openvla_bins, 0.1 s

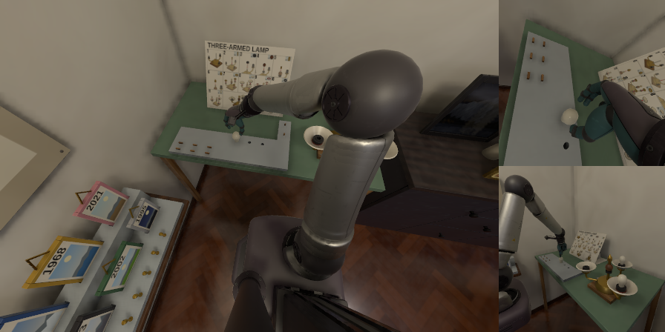R -60 -162 726, 0 50 87, -75 -58 33, 49, tips 15 15 124, 24 78 125, 6 78 125, -10 40 66, -22 39 59. Base. Camera 1426, 0 -50 -87

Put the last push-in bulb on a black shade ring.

128 129 130 128 128 128 128 128 128 128 128 128 128 128 128 128 128 128 128 128 128 128 128 128 128
